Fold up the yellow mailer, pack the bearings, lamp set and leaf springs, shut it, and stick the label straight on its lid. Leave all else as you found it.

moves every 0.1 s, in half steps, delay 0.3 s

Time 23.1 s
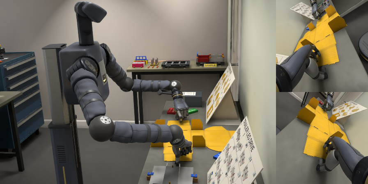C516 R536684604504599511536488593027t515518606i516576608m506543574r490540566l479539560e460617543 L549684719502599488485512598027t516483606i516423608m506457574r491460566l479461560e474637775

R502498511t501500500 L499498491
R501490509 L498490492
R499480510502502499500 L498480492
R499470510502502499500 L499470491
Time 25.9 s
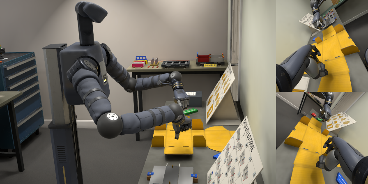C516 R539662626506598521536478591019t518526602i516576608m506543574r490540566l479539560e468615545 L547662698501598478485522597020t518475602i516423608m506457574r491460566l479461560e481638771

R491532438 L506532561
R489550425 L506550573
R489552423e460494479 L510552576
R490540420 L513540581
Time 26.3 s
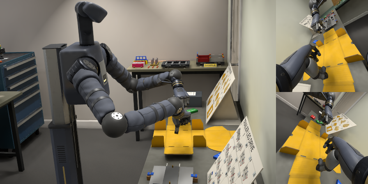C516 R540659630506598521536478591027t516518606i516576608m506543574r490540566l479539560e470615546 L547659693501598478485522596027t516482606i516423608m506457574r491460566l479461560e482638769

R493514430 L509514571
R492484451 L506484550
R495460473 L502462527
R497448488 L501448513
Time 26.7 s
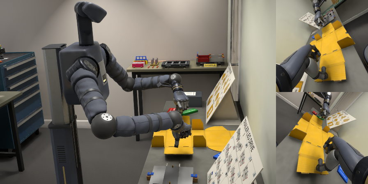C516 R537668614506597521536478591027t516518606i516576608m506543574r490540566l479539560e461614542 L548669709501597478485522596028t516483606i516423608m506457574r491460566l479461560e476637775

R500452496 L500452504
R500464500 L501462502
R500478500 L500478500
hold
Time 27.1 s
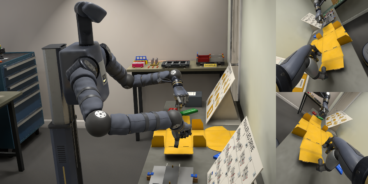C516 R536662607506597521536478591027t516518606i516576608m506543574r490540566l479539560e458609538 L549662717501598478485522596028t516483606i516423608m506457574r491460566l479461560e476633779

hold
L500500500
hold
R501512497501500502500 L501510502498500501500
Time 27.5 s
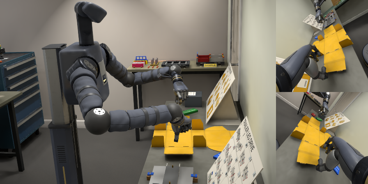C516 R537657606506598521536478591027t516518606i516576608m506543574r490540566l479539560e458608538 L549657717501598478485522596028t516483606i516423608m506457574r491460566l479461560e477632780

R501530495503500501500 L502530503496500500500
R502554492506500499500 L503554505494500501500
R502574492508500498500 L502576508494500501500
R501584495509500499500e500536516 L503582505493500500500
R501580497 L503578501493500500500
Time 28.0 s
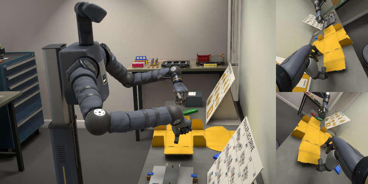C516 R537659606506597522536477591027t516518606i516576608m506543574r490540566l479539560e458609538 L549659717500597477485523596028t516483606i516423608m506457574r491460566l479461560e477633779

R502560503502500499500 L501560495
R504536514502500499500 L497538488
R504516526 L496516477
R503504537 L495504464
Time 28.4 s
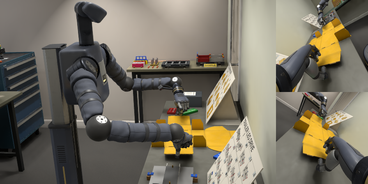C516 R537676605506596528536472589027t516518606i516576608m506543574r490540566l479539560e458616541 L550676718500596471485528595028t516483606i516423608m506457574r491460566l479461560e474638775

R505492536 L496494461
R503484528 L497484472
R501476522 L497474479
R502468520497500499500 L496468481503500501500
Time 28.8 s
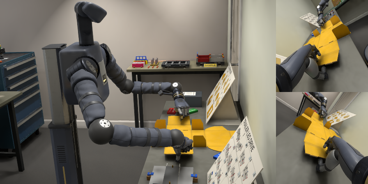C516 R538681610506596528536471589027t516518606i516576608m506543574r490540566l479539560e460620544 L549681713500596471485529595028t516483606i516423608m506457574r491460566l479461560e474641772

R503464521493500500500 L497464479506500499500
R503462524489500502500 L496462474511500498500
R503470521489502502500 L497470479509500499500
R502484511 L498486489504500500500
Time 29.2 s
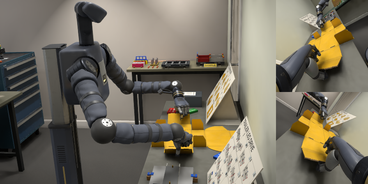C516 R538676615506596528536472589028t516517606i516576608m506543574r490540566l479539560e461619544 L549676708500596472485528595028t516483607i516423608m506457574r491460566l479461560e475640771

hold
hold
L500498500
R500496504 L500494496
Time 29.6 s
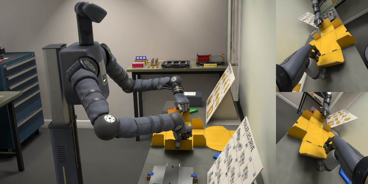C516 R539670619506598521537478590028t516517607i516576608m506543574r490540566l479539560e464616544 L548671704501597478485522596028t516483607i516423608m506457574r491460566l479461560e477639772

R501488513498498501500e512490500 L498488489504500500500
R501478522494498501500 L496480481506500499500
R505472527489500502500 L496474474511498498500
R505472536485500502500 L495472464515500498500
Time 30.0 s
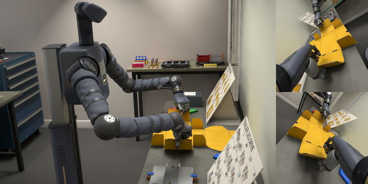C516 R539670619506598521536478591028t516517607i516576608m506543574r490540566l479539560e464616544 L548670704501598478485522596028t516483607i516423608m506457574r491460566l479461560e478639772

R505472544483500503500 L495470456517500497500t500498499
R506474550482500501500t501501499 L495474452517500497500r499500500
R507482552482500501500t501502499 L493482448518500499500
R506490543485502502500 L495490456513498499500l500500499
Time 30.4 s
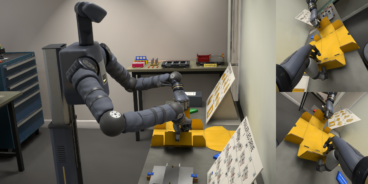C516 R540664626504599513536487592029t516516607i516576608m506543574r490540566l479539560e470613545 L548664698502599487486513598029t516484607i516423608m506457574r491460566l479461560e481637770

Rt502504498 L499500475505498501500t501496498
hold
Rt502505498 Lt501495498
Rl500499500 Lt502495498
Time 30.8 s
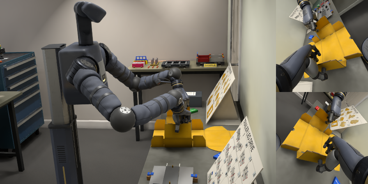C516 R540660634504600500536498593030t515515607i516576608m506543574r490541566l479539560e480612551 L546659690504600499486502599030t515485607i516423608m506457574r490459566l479461560e489636765

Rr500499500 Lr500501501l501500500
Lt502495497
Rt501505498r500499500
Ll500500501
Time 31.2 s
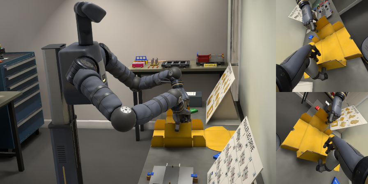C516 R540659634505600500536499593029t516516607i516576608m506543574r490541566l479539559e480612551 L546659689504600499486501599029t515484607i516423608m506457574r490459565l479461559e490636765

Rt501505497 Lt501495497
Rl500500501 Lr501501501l500501501
R502512503
Ll500501502
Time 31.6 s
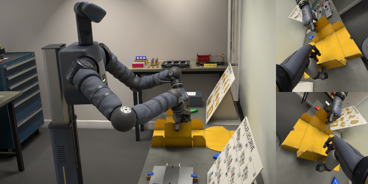C516 R540659634505600500536499593028t516517607i516576608m506543574r490540566l479539559e480612551 L546659689504600499486501599028t516483607i516423608m506457574r490459566l479460559e490636765

Rr500499501 Lr500501501
Rl501499502
R497514483511502503500 L504514514491498505500
R494516457522502501500t500504497 L506516543479498508500
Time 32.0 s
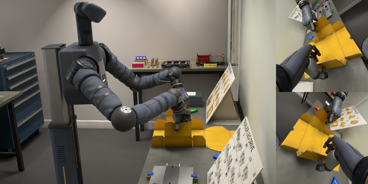C516 R540659634505600499536499593027t517518607i516576608m506543574r490540565l479539559e480612551 L547659689505600499486501599027t517482607i516423608m506457574r491460566l479461559e490636765

R489524434526504501500l500500502 L510522564474498506500
R489532423524504502500 L511532575476498507500t500498497
R490528420519502501500t500500499r500501500 L511530577482498506500
R490520424513500499500t500497500 L510522576486500504500t499502499r500499499
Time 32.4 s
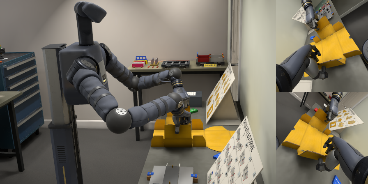C516 R540660629506600508535490593025t517520606i516576608m506543574r490539566l479538559e476612548 L547660695503600491486510599025t517480606i516423608m506457574r490460567l479461559e487636768

R492492442509500499500t499496502l500500499 L507492559491500501500t499504501l500500499
R496454465t499496502 L505454536t499504502
R497440483 L502438520t500504502
R498452489e497472488 L502450511t500502501
